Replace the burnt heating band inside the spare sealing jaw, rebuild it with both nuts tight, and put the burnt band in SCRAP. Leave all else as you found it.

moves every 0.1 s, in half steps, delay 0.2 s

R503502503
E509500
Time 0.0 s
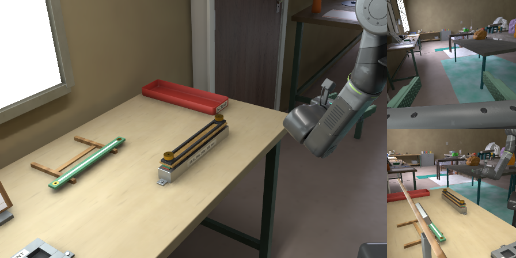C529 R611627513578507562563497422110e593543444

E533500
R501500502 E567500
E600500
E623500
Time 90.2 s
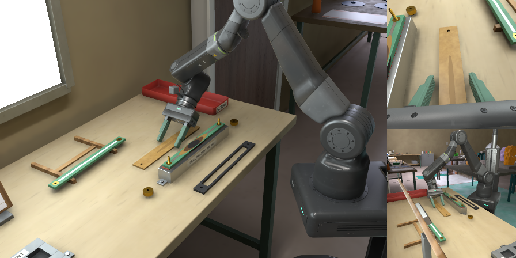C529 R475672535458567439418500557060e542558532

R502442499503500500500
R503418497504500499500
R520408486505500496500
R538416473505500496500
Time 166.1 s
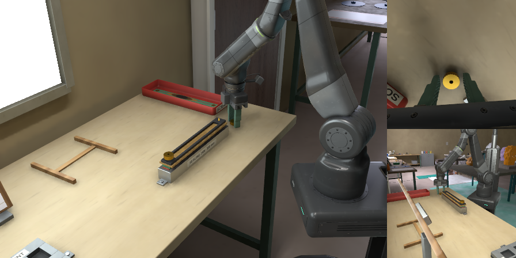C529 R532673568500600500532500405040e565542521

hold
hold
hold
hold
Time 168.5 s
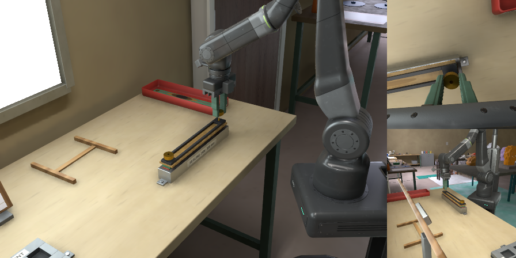C529 R518654549500600500564500577026e573535505

hold
hold
R500500497
R500502497500502500500
R500504500
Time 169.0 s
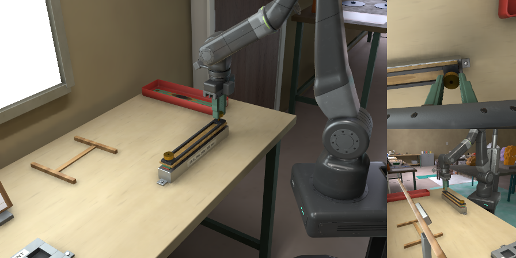C529 R518654548500600500560500580026e573535505

R501506502500502500500
R502508499
R502508499
R502504499
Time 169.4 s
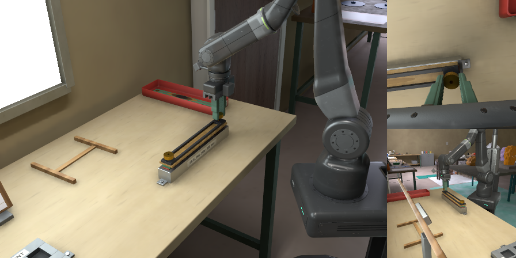C529 R518656549500600500561500579026e572536505

hold
hold
R500500497500546500500
R500500497500592500500
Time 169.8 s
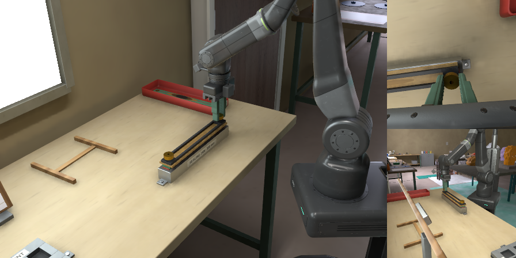C529 R518657549500600500561500579025e572536506

R500500497500608500500
R500500497500610500500
R500500497500612500500
R500500497500612500500
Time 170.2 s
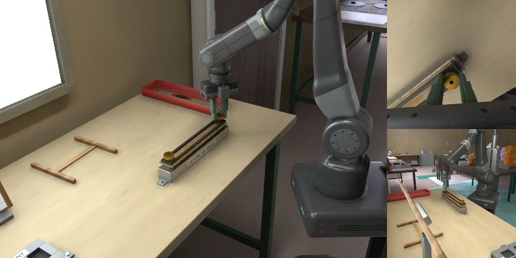C529 R518657549500600500596500527025e572536506

R500500497500610500500
R500500497500610500500
R500500497500612500500
R500500497500612500500
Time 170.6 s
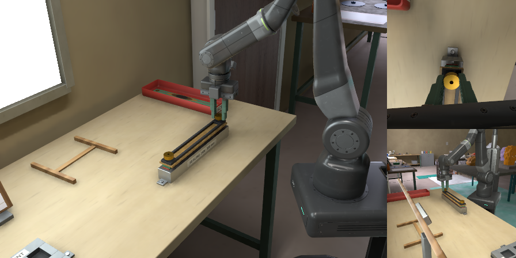C529 R518657549500600500585500448025e572536506

R500500497500610500500
R500500497500610500500
R500500497500612500500
R500500497500612500500
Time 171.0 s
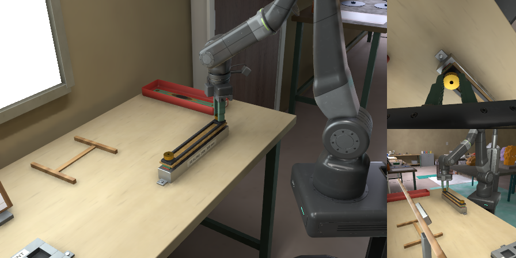C529 R518657549500600500519500402025e572536506

R500500497500612500500
R500500497500610500500
R500500497500610500500
R500500497500610500500
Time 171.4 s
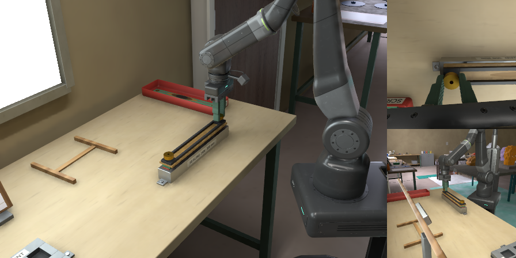C529 R518657549500600500440500420025e572536506

R500500497500610500500
R502500499500610500500
R502500499500612500500
R502500499500612500500
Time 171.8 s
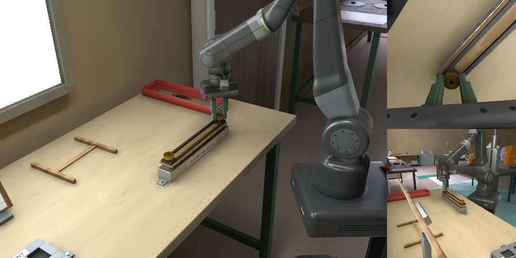C529 R518657549500600500401500489025e572536506

R502500499500610500500
R502500499500610500500
R502500499500610500500
R502500499501610502500
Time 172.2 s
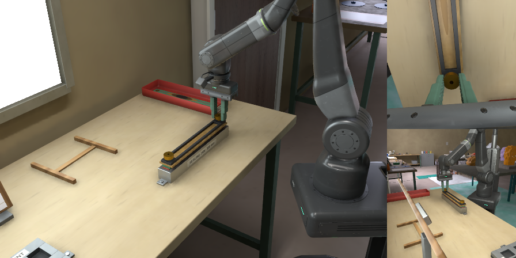C529 R518657549500600500425500566025e571536506

R502500499501610502500
R502500499500604500510
R502500499500572500509
R502500499501536502500
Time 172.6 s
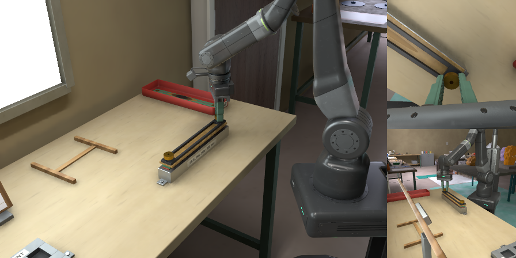C529 R518657549500600500497500600025e571536506

hold
R502500499500504500500
hold
hold
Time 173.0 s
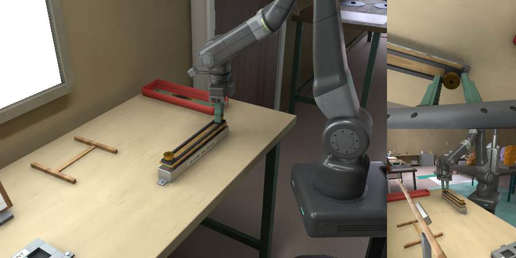C529 R518657549500600500522500598035e572536506

hold
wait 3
R500500497500452500500
R500500497500406500500
R502498499500390500500
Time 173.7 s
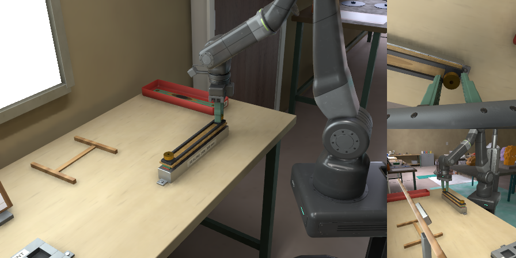C529 R518657549500600500519500598034e571536506

R502498499500390500500
R502498499500388500500
R502500499500388500500
R500500500500388500500
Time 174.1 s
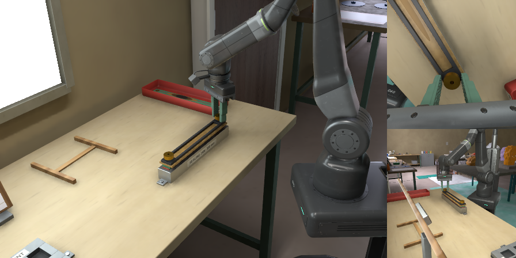C529 R518657548500600500441500581034e571536506

R500500500500388500500
R502498499500390500500
R502498499500390500500
R502500499500388500500
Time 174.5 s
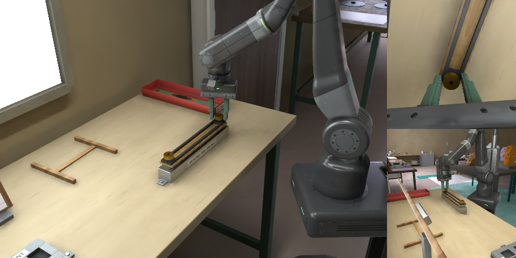C529 R518657548500600500400500510034e571536506

R502500499500388500500
R502498499500388500500
R502498499500388500500
R502500499500390500500
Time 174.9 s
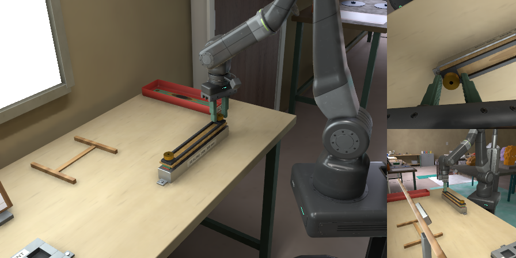C529 R518657548500600500426500433034e571536506

R502500499500390500500
R500500500500388500500
R500498500500388500500
R502498499500388500500
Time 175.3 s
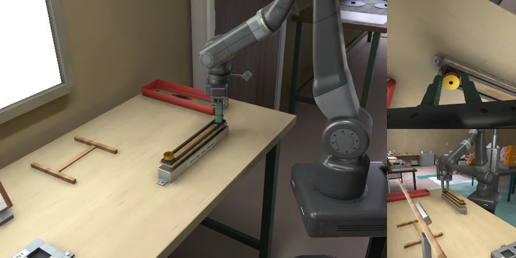C529 R518657548500600500500500400034e571536506

R502498499501388502500
R502500499501388502500
R502500499502390499500
R502500499502390499500
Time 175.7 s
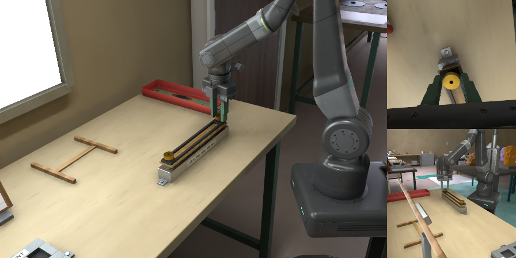C529 R518657548500600500574500433034e571536506

R502498499500388500500
R502498499500388500500
R500498500500396500466
R500498497500428500500
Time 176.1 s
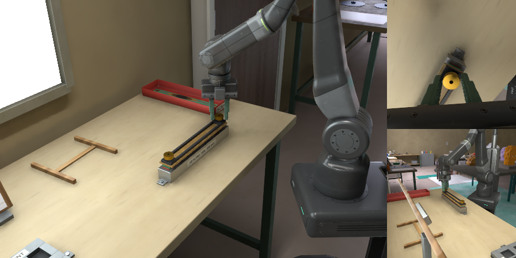C529 R518657548500600500599500510034e571536506

R502498499500464500500
R502498499500486500500
hold
hold
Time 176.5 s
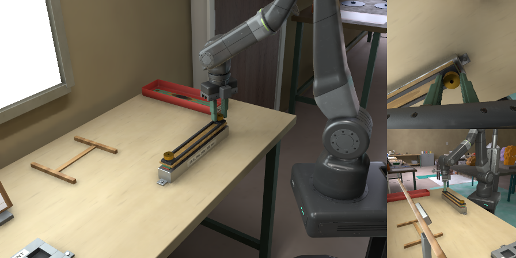C529 R518657548500600500585500553026e572536506

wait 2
R500500500500548500500
R500500500500594500500
R500500500501610502500
R500500500501610502500
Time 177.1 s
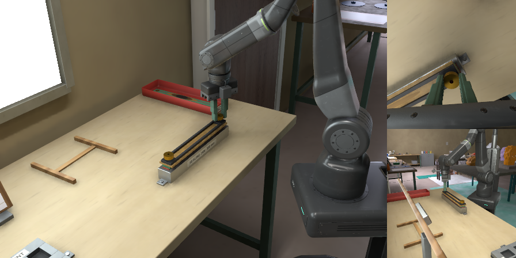C529 R518657548500600500591500541025e571536506

R502500499500612500500
R502500499500612500500
R502500499501612502500
R502500499501612502500
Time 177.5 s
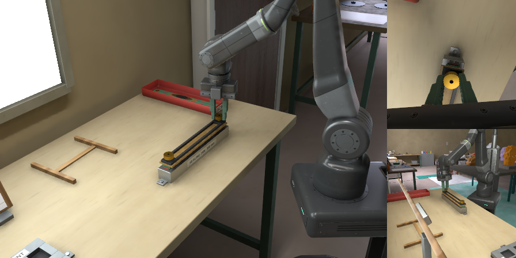C529 R518657548500600500592500461025e571536506

R502500499500612500500
R502498499500610500500
R502500499501610502500
R502500499500612500500
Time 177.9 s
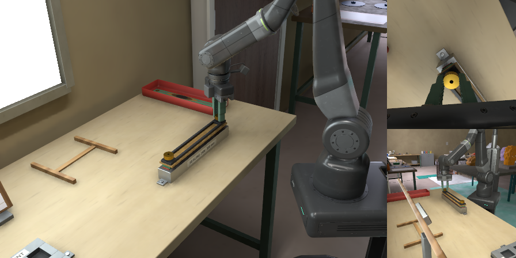C529 R518657549500600500532500405025e571536506

R503500497500612500500
R503500497500612500500
R503500497500612500500
R502498496500612500500
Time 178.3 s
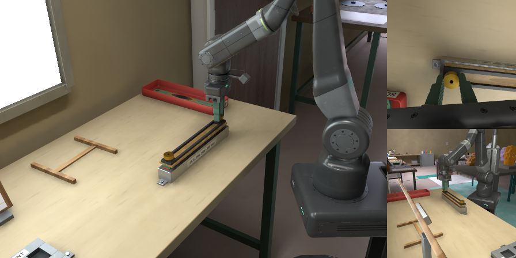C529 R518657549500600500452500412025e571536506

R502500496500612500500
R502500496500612500500
R502500496500612500500
R502500496500612500500
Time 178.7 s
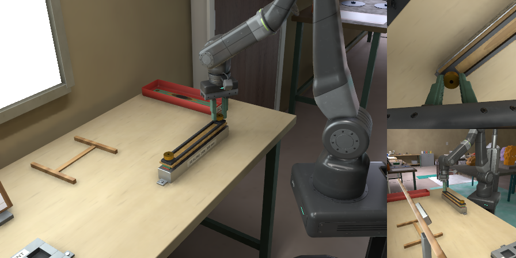C529 R518657549500600500403500477025e571536506

R500500497500612500500
R500498497500610500500
R500500497500610500500
R500500497500612500500
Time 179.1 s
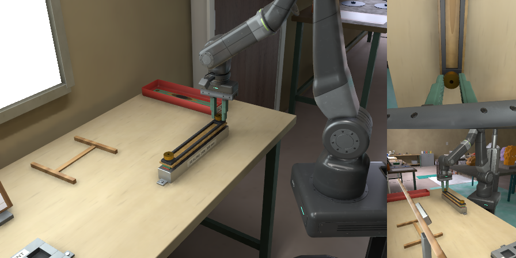C529 R518657549500600500418500557025e571536506

R500500497500612500500
R500500497500606500510
R500500497501572502509
R500498497500536500500
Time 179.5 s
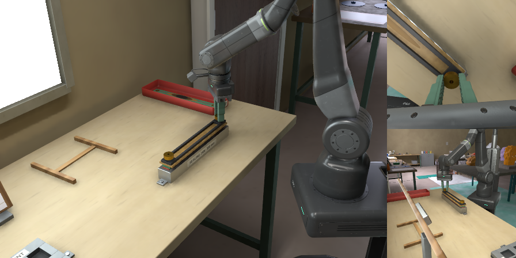C529 R518657549500600500487500599025e571536506

R499498498500514500500
hold
R502500499
hold
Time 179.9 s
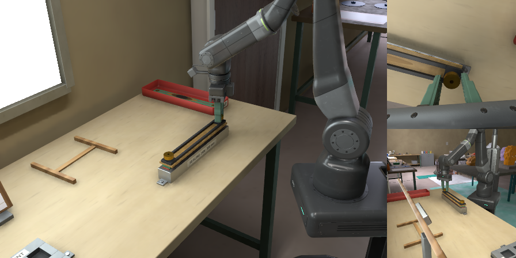C529 R518657548500600500523500597034e571536506

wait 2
R502498499500452500500
R502498499500406500500
R500500500500390500500
R500500500500390500500
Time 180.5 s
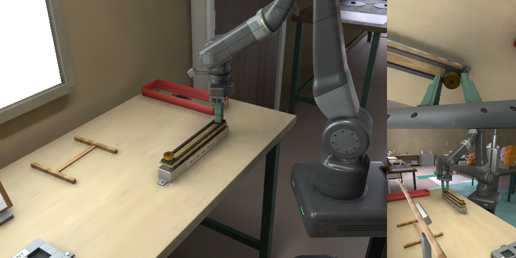C529 R518657548500600500509500600034e571536506

R502500499500388500500
R502498499500388500500
R500498497500388500500
R500498497500390500500
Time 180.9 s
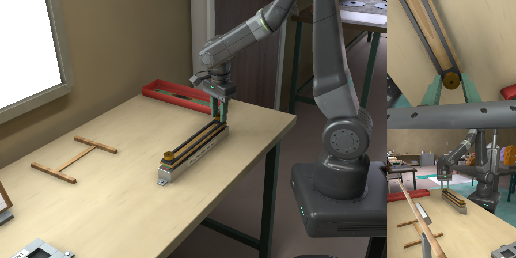C529 R518657549500600500433500574034e571536506

R502500499500390500500
R502500499500388500500
R502500499500388500500
R502498499500388500500
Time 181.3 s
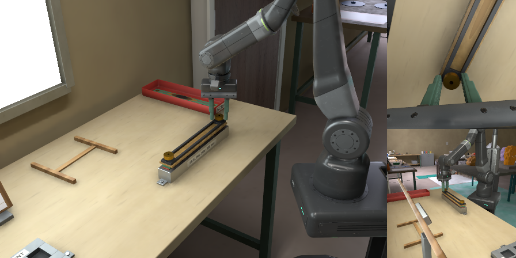C529 R518657548500600500400500500034e571536506

R502498499500388500500
R500498500500388500500
R500500500500390500500
R502500499500390500500
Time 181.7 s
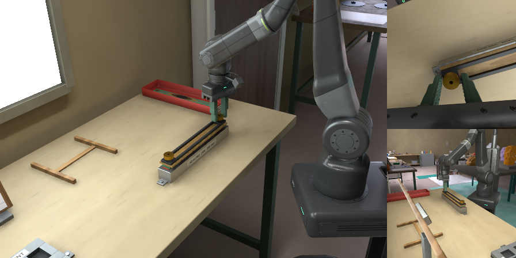C529 R518657548500600500433500425034e572536506

R502500499500388500500
R502498499500388500500
R502498499500388500500
R502498499501388502500
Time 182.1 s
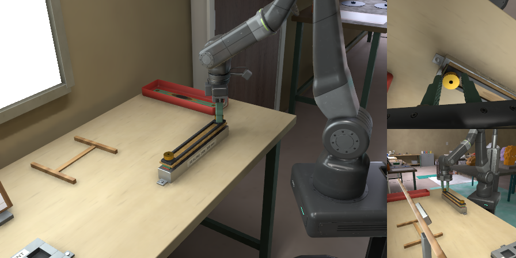C529 R518657548500600500510500401034e571536506

R502500499501388502500
R502500499502390499500
R500500500502390499500
R500498500500388500500
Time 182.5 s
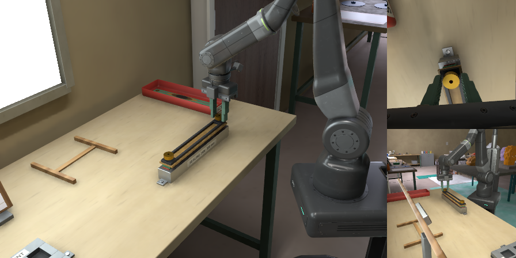C529 R518657548500600500581500441034e572536506

R502498499500388500500
R502498499500396500466
R502500499500428500500
R502500499500464500500
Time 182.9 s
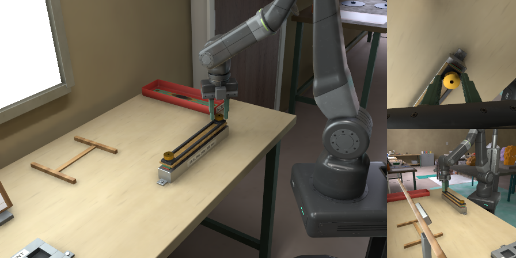C529 R518657548500600500598500520034e571536506

R502500499500486500500
hold
hold
hold
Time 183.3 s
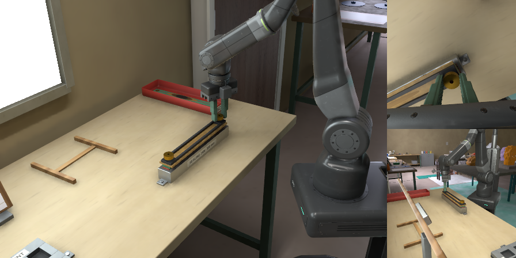C529 R518657548500600500585500553026e571536506

hold
R499498498500548500500
R499498498500594500500
R500498500501610502500
R502498499501612502500
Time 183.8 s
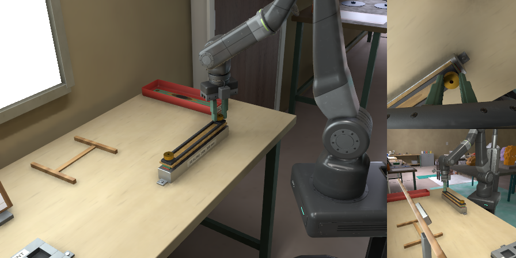C529 R518657548500600500595500532025e571536506

R502498499501612502500
R502498499501612502500
R502498499501612502500
R502498499501612502500
